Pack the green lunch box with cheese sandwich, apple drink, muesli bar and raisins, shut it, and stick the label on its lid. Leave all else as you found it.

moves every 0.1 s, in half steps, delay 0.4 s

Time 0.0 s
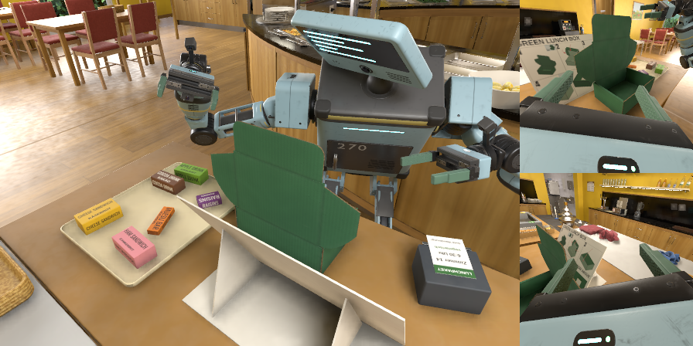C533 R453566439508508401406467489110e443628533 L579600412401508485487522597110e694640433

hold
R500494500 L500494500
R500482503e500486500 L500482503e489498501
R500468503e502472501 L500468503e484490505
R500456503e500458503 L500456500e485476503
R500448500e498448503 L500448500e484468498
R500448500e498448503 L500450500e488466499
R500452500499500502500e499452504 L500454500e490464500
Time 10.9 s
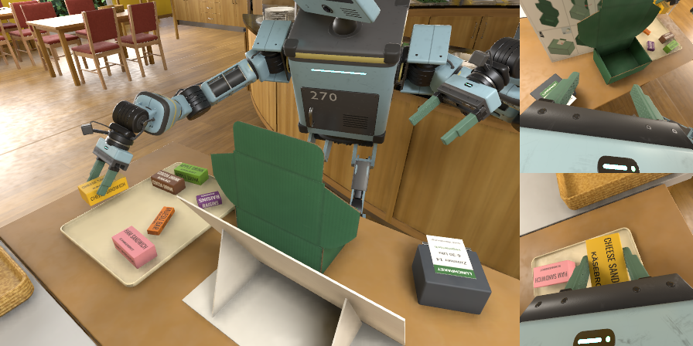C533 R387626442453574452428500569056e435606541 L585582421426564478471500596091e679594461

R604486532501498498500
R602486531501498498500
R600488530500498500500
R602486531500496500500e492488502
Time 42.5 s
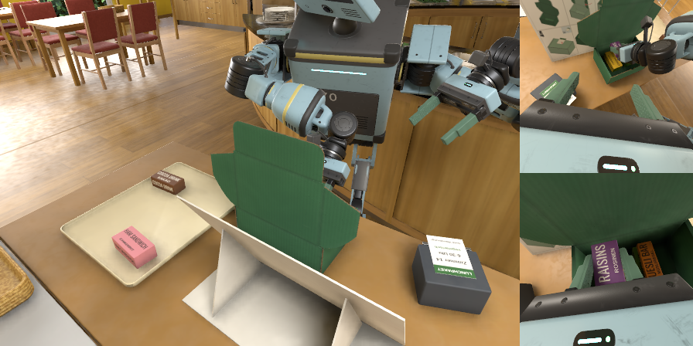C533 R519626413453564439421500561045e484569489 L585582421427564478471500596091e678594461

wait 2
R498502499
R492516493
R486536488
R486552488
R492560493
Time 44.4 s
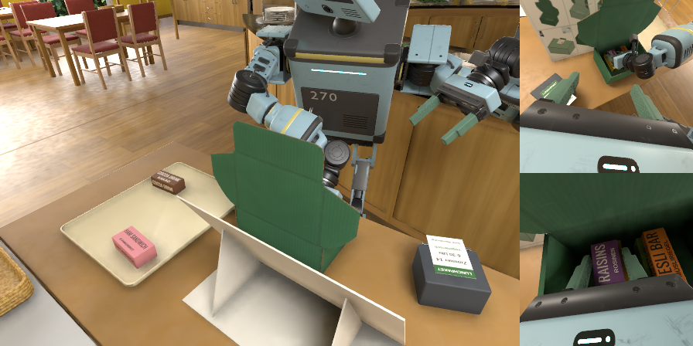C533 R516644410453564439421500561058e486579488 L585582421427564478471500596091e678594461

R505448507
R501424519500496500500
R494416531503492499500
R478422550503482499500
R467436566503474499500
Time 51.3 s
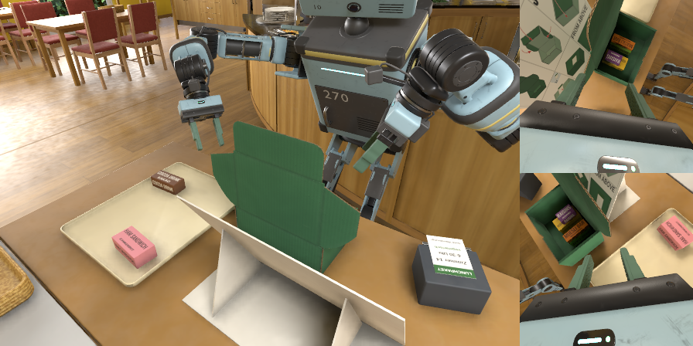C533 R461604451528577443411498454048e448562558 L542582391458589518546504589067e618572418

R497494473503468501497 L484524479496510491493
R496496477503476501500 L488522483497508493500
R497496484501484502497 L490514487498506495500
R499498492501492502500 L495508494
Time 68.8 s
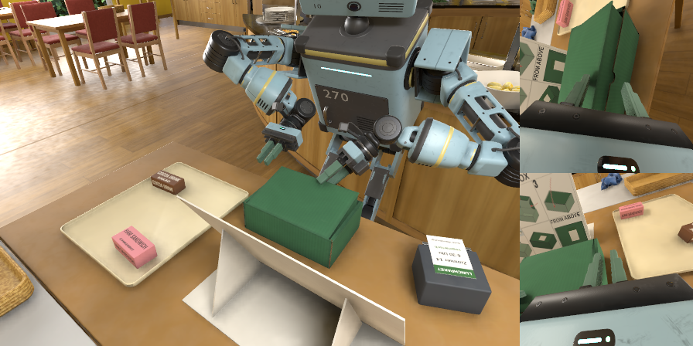C533 R494622461442536427422501563015e466559524 L537633446424563482543569558056e649607427

L500512500
hold
L500506500502500499500
hold
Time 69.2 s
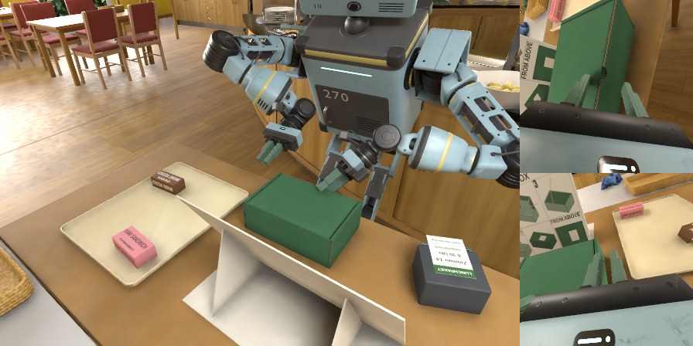C533 R494622461442536427422501563015e466559524 L537639446426565483545567559056e649609428

hold
L500510500
L500514500
hold
hold
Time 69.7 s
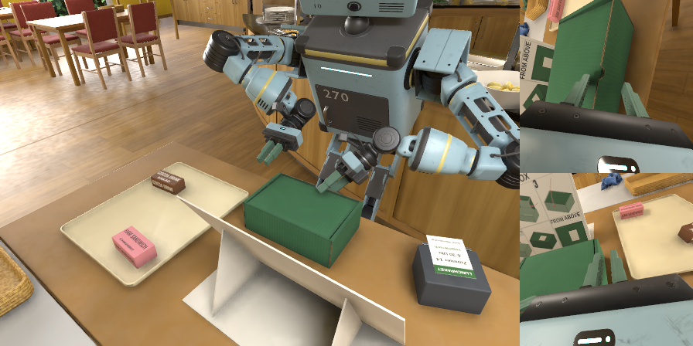C533 R494622461441536427422501563015e466559524 L537639446425564483544568559057e650609428

R488502508500500500518 L504490500
R477500517500500500538 L509466496
R470500522 L522442475500496500500
R471500524500500500540 L539434454499494503500
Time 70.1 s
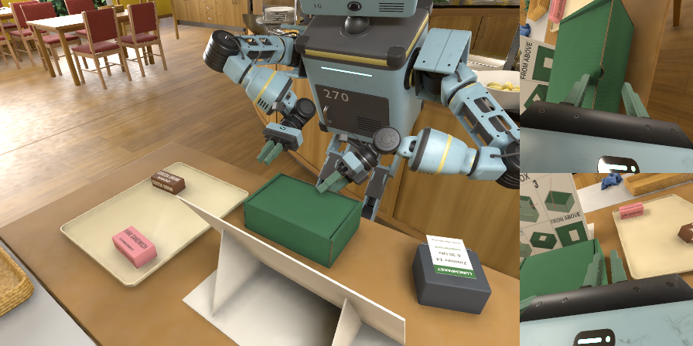C533 R494622461441536427422501563015e466559524 L537639446425563482544569558057e650609429

R471500524500500500527e481490531 L549440434497492503500e567434503
R471500524500500500529e485482526 L554446425495490504500e575432510
R472500521e494472520 L556450420494490505500
R477500517e504464509 L560452423495490504500
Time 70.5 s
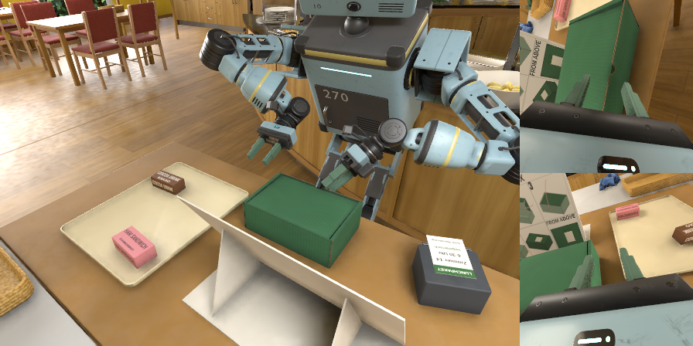C533 R489622466442536427422501563061e462559530 L542630441425564480543568560056e655602427

R487500510 L569462425494488505500
L577476433494488507500
L586492442494488507500
L594504451494488505500
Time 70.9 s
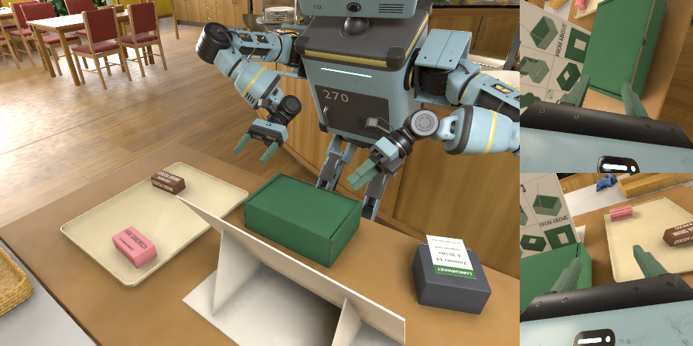C533 R483622470442536427422501563090e460553534 L554618425425561473536572560056e671588431

L597520463495488504500
L599528471495488504500
L600532475494490505500e544450570
L597532476494490505500e542474569
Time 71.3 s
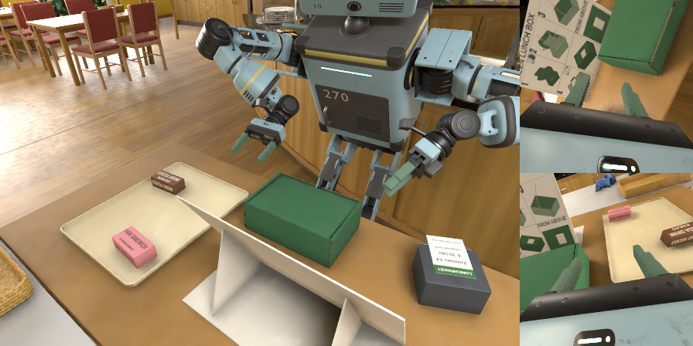C533 R482622471442536427422501563090e461552534 L572616412426556463528576559056e688575444

L595532477495490504500e539498568
L589530478497490503503e532514562
L571526483496492502500e525514550
L550520489496496502500e515510533
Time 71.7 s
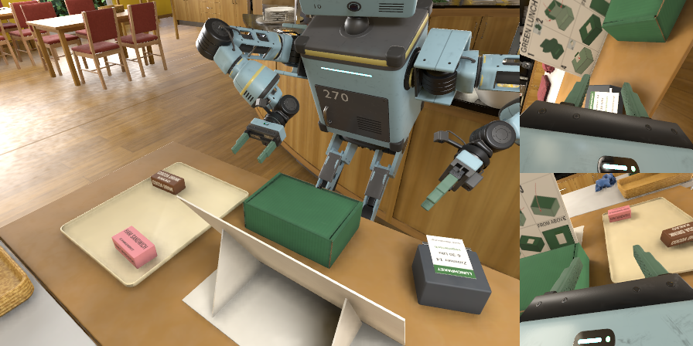C533 R482622471442536427422501563090e460553534 L593622406427551455520579558056e699565459

L527510492498498501500
hold
hold
hold
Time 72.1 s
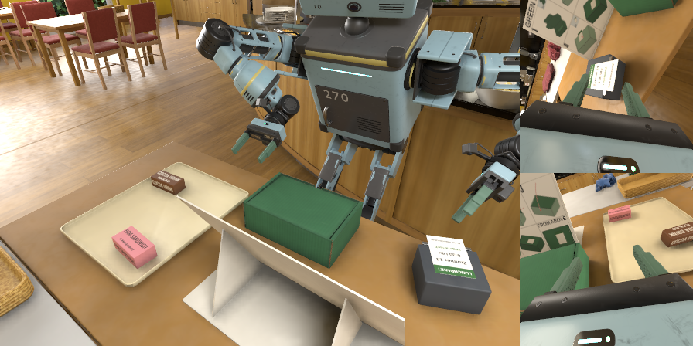C533 R482622471442536427422501563090e460553535 L609627403428548450515581557059e704567470

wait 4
R502500499
hold
hold
hold
L482506493499498503500
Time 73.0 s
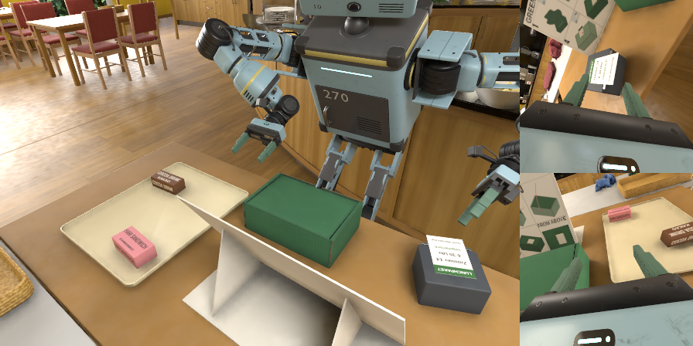C533 R482622471442536427422501563090e461553534 L610628402428548450515581557059e705567471

L464514483497498503500e494556476
Re500502500 L454520477e487562466
Re500500500 L457522473e480550461
L463520475e478534461
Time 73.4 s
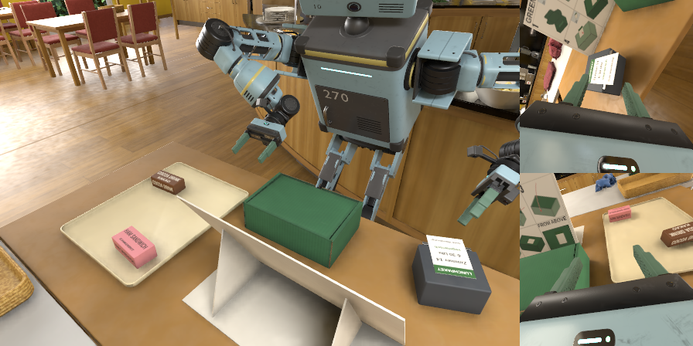C533 R483622471442536427422501563090e461553534 L609628402428548449514581557059e705569470

L471518478
L484512488
hold
hold
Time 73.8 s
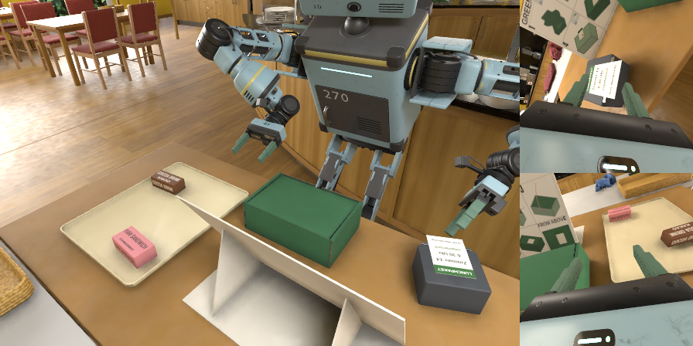C533 R483622470442536427422501563090e461552534 L600633396428546449513582556059e701580462

L501498502500500500460
L500500500500500500460
L500500500500500500460
L500500500500500500460
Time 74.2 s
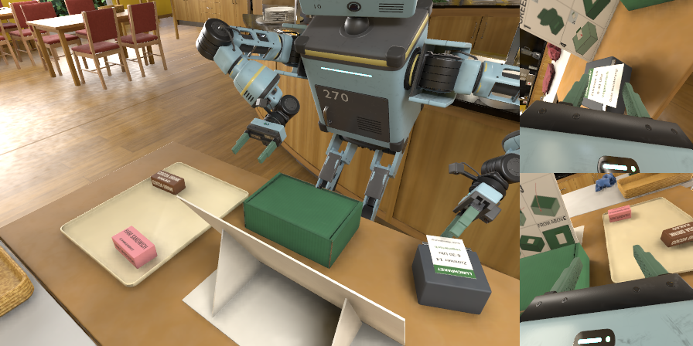C533 R483622471442536427422501563090e461553534 L597634395428547448513582556059e699582459

L500500500500500500472
hold
hold
hold
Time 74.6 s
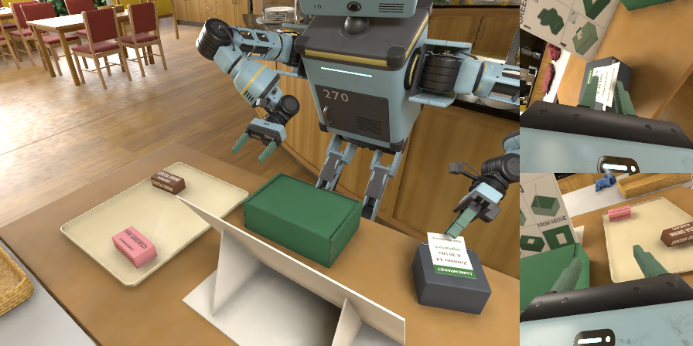C533 R483622470442536427422501563090e461553534 L597634395428547448513582556014e699581459

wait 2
L498478501
L498456501
L499444503501500502500
L500436500
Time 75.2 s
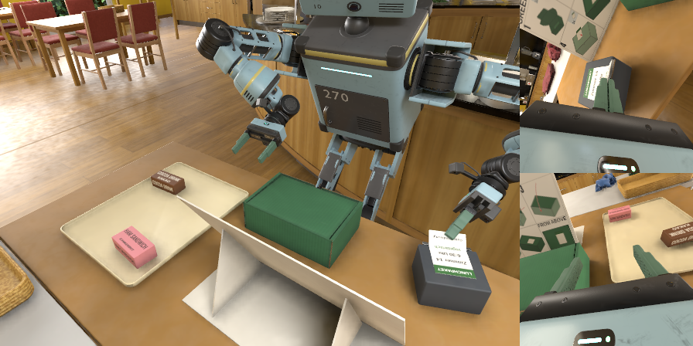C533 R483622471442536427422501563090e461553534 L598634395428547448513582556000e699581459

L496426502
L485422507500502500500
L454440520500508500500
L423464534500512500500
